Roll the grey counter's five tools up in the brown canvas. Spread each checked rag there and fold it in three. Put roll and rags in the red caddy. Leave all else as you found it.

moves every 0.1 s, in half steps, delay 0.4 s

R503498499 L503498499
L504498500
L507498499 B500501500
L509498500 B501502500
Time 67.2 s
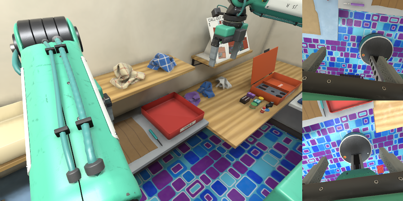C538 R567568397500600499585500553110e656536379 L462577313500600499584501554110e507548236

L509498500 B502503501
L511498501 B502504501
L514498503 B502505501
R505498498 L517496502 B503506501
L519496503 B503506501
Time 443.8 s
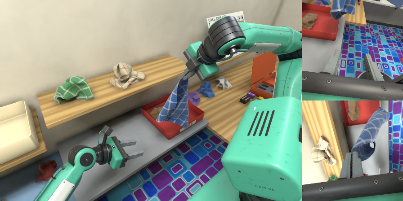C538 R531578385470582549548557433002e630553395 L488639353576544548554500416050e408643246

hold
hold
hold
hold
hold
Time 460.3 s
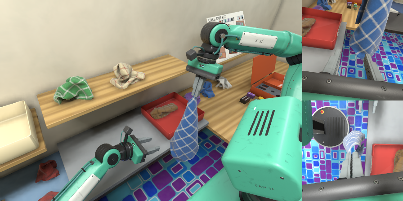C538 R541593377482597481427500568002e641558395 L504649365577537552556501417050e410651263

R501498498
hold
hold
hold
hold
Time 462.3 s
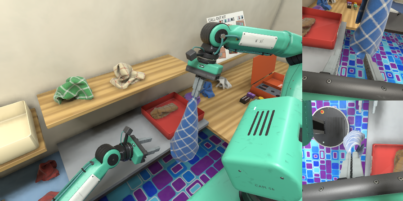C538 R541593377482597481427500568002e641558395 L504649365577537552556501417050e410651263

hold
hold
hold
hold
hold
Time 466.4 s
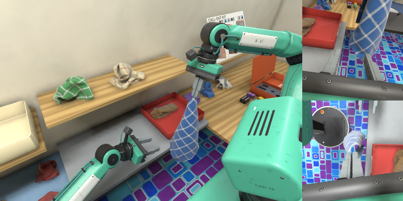C538 R541593377482597481427500568002e641558395 L504649365577537552556501417050e410651263

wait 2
L501498498501498498490
hold
R501498498500498500500 L503498499500500500500
hold
R501498498500498500500
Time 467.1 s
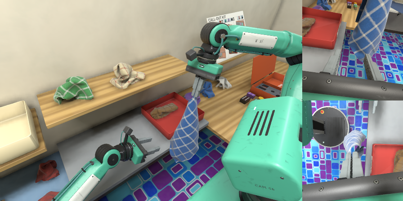C538 R541593377482597481427500568002e641558395 L504649365577537552556501417050e410651263

L504498497
R502498496500496500500
L504498497501500498500
R503500499500494500500 L504500497
R501498498502492501500 L505500498
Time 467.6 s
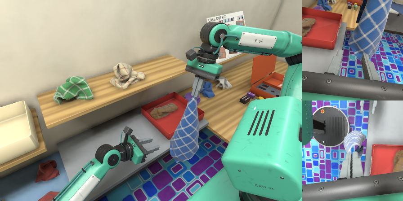C538 R541593377483597480425500567002e641558396 L504649365577537553556500417040e410651263

R501498498501492503500 L505498498
R502500496500492500500 L506498497
R502500496500490500500 L508498497501498498500
R501498498500488500500
R501498498500486500500 L505498498501500498500
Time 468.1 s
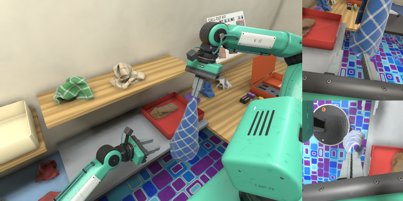C538 R541593377484597480422500562002e641559396 L505649365577536553556500417040e410652263

R501498498500484500500 L508498497e500496504
R501498498500482500500 L510498498503500499500
R504498497500482500500 L510498498
R504500497500482500500 L510498498501498498500
R501500498500480500500 L511496497502498496500
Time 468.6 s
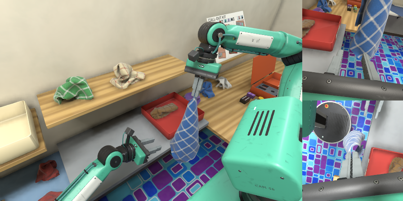C538 R541593377486597478415500553002e639560398 L507649365577535553557500418040e410652263

R501498498500480500500 L511496497
R501498498500480500500 L510498498501500498500
R502498496500480500500 L513498498501500498500
R502498496500480500500 L513498498502500496500
R501498498500478500500e486498504 L513498498
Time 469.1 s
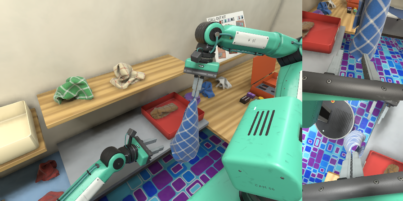C538 R541593377490596475406500535002e636561401 L509648365577532555558500418040e410652264

R501500498500480500500 L511498497501498498500
R501500498500488500500
L504498497
L503498499
hold
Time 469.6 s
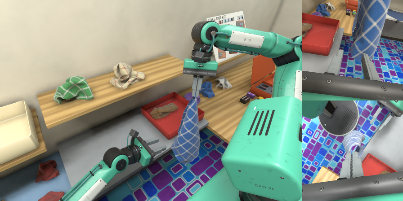C538 R541593377495596474402500517002e634562402 L512648364578530555558500418040e410653265

hold
R504498497503492499500 L505498498503500499500
R504498497503482499500 L510498498
R502498496501480498500 L511498497503500499500
R502498496501480498500 L510498498503500499500
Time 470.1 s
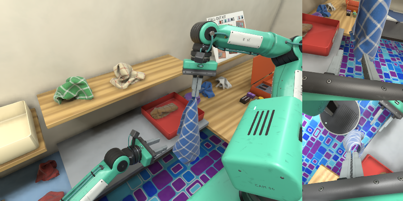C538 R541594377496596474401500514002e633562402 L512648364578530556558500419040e410653265

R502500496500480500500 L510498498501500498500
R501500498500482500500 L511496497501500498500
R501498498500484500500 L510496498
R501498498500484500500 L508498497501500498500
R503498499500486500500 L508498497502498496500
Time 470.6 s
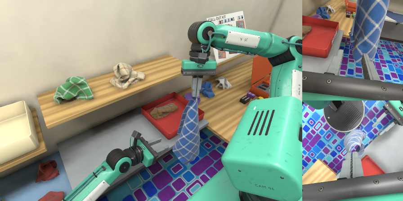C538 R541593377501597475400500496002e630562404 L515648364578528556558500419040e411654267

R503498499500488500500 L508498497
R502498496500488500500
R501500498500488500500 L505498498
R501500498500490500500 L505498498
R503498499500494500500 L505498498503500499500
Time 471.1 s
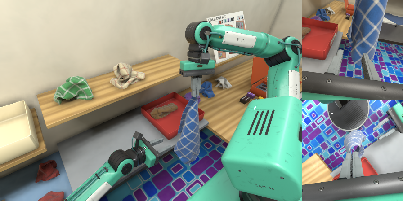C538 R541593377505597475401500483002e628563405 L517648364578525557559500419040e411654267

R503498499500494500500 L505498498
R502498496500494500500
L504500497
R501498498500496500500 L504500497
hold
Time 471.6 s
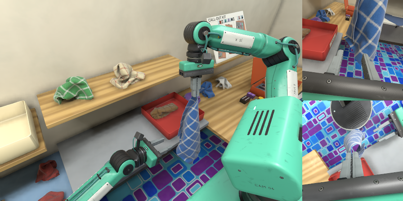C538 R541593377507597475403500474002e626564406 L518647364578524558559501419040e411655268

hold
L504498497
R502500496500498500500
L503498499501500498500
R501498498
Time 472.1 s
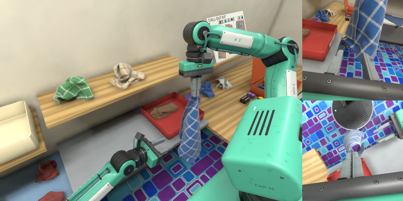C538 R541593377508597475404500471002e625564406 L518648364578524558559501419040e411655268

hold
hold
hold
hold
hold
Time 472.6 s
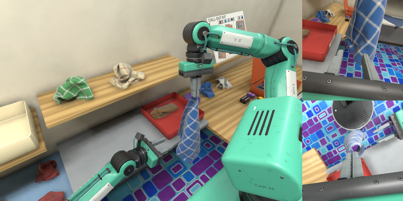C538 R541593377508597475404500470002e625564406 L518647364578523558559501419040e412655268

hold
hold
hold
hold
hold
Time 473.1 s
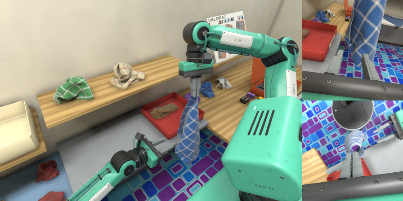C538 R541593377508597475404500471002e625564406 L518647364578523558559501419040e412655268

hold
hold
hold
hold
hold
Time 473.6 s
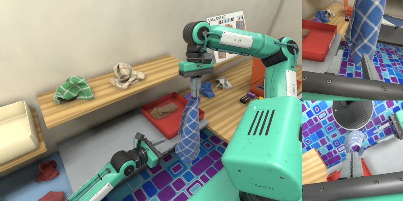C538 R541593377508597475404500471002e625564406 L518647364578523558559501419040e412655268

hold
hold
hold
hold
hold
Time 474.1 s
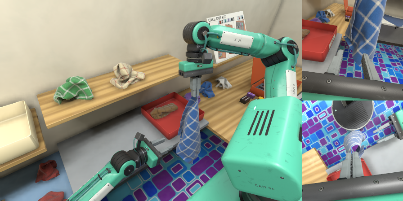C538 R541593377508597475404500471002e625564406 L518647364578523558559501419040e412655268

hold
hold
hold
hold
hold
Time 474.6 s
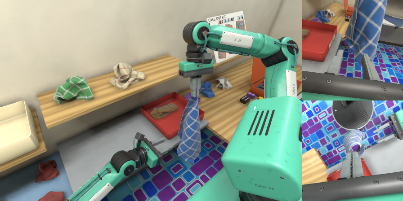C538 R541593377508597475404500471002e625564406 L518647364578523558559501419040e412655268

L503498499500498500484
L506498501500496500500
L513496505500492500500
L519494508501488498500
L524492510504484497500
L527492512505480496500
L527492514503480495500
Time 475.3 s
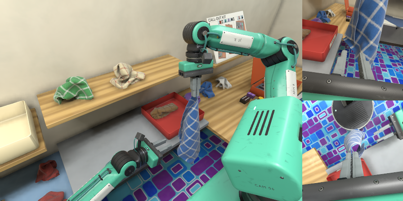C538 R541593377508597475404500471002e625564406 L519647365577523559561501421024e412656270

L524492515502484496500
L521494516504490497500
L519498515503492499500
L518502514500496500500e516514526
L516502513
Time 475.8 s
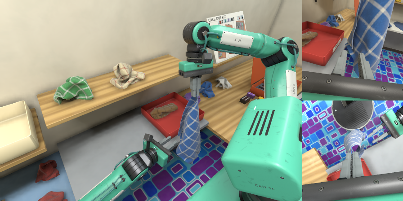C538 R541593377508597475404500471002e625564406 L525646368568520571572500431024e418667277

L515502515
L515504515
L512504511
L510502507
L506500506
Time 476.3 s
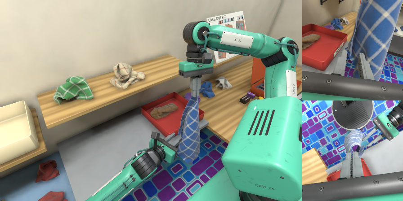C538 R541593377508597475404500471002e625564406 L529645373564518575576500435024e424674285

L504498502
L503498499
hold
hold
hold
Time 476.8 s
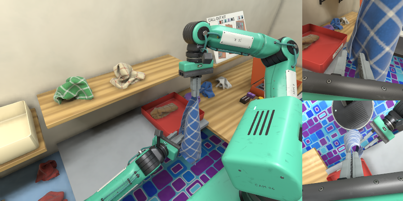C538 R541593377508597475404500471002e625564406 L532646376564518575576500435024e427676289

hold
hold
hold
hold
hold
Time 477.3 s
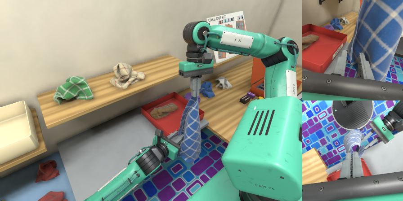C538 R541593377508597475404500471002e625564406 L533646376564518575576500435024e427676289

hold
hold
hold
hold
hold
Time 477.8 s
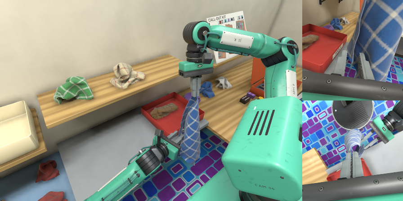C538 R541593377508597475404500471002e625564406 L533646376564518575576500435024e427676289

hold
hold
hold
hold
hold
L504500502
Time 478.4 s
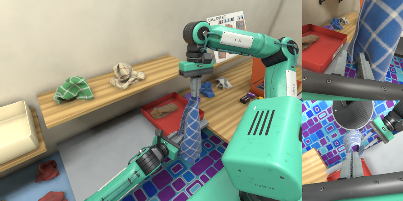C538 R541593377508597475404500471002e625564406 L533646376564518575576500435024e427676289

L506500506500500500490
L505500507
L503500506
hold
hold
L502498496500500500486
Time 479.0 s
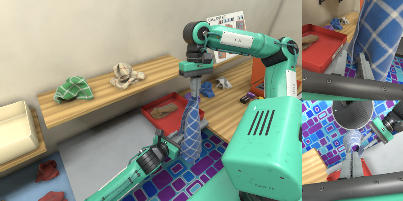C538 R541593377508597475404500471002e625564406 L533647377564518575576500435024e428676290

hold
L501498498
hold
hold
hold
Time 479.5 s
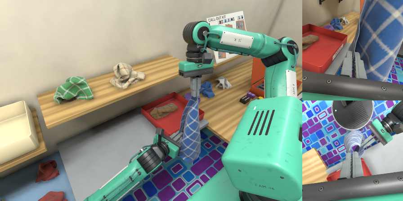C538 R541593377508597475404500471002e625564406 L534647378564518575576500435002e428676291

hold
hold
hold
hold
hold
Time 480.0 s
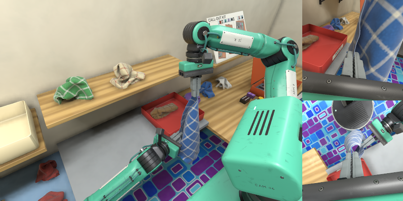C538 R541593377508597475404500471002e625564406 L534647378564518575576500435002e428676291

hold
hold
hold
hold
hold
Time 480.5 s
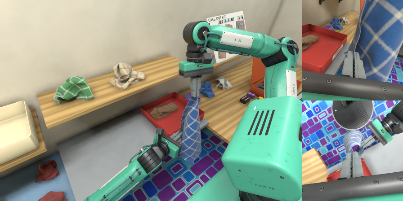C538 R541593377508597475404500471002e625564406 L534647378564518575576500435002e428676291

R499500497502496501500 L492498494499500502500
R496502498504490502500 L485498490497500505500
R495504497504488500500 L482498486496500507500
R495504497504486500500 L481498485495500509500
R495504497504484502500 L478500486494500511500
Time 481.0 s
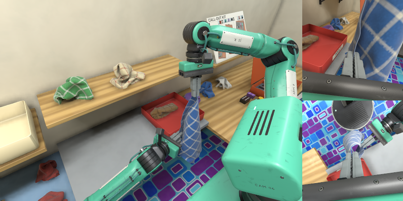C538 R541593377508597475404500471002e625564406 L534647378564518575576500435002e428676291

R495504497504482502500e488498501 L476498485494500511500
R495506497504482502500 L475496482494500511500
R492506498504482502500 L472496481493500512500
R492506498506480501500 L471496482493500512500
R492506498506478501500 L469494481492500511500
